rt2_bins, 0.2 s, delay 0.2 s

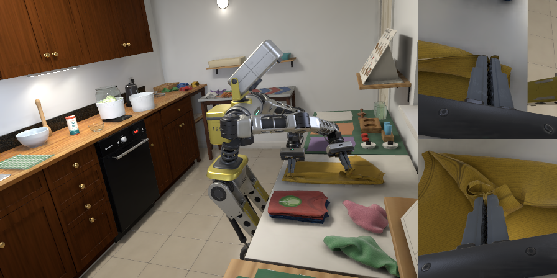R 508 3 845, 34 -68 -65, -89 -46 1, 3. L 261 -59 845, -1 -82 -57, -100 1 0, 3. Base. Camera 479 -1436 1501, -39 87 -31, 92 36 -14

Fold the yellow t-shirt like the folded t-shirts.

0 129 133 127 132 130 128 208 128 133 127 128 128 128 208 128 128 128
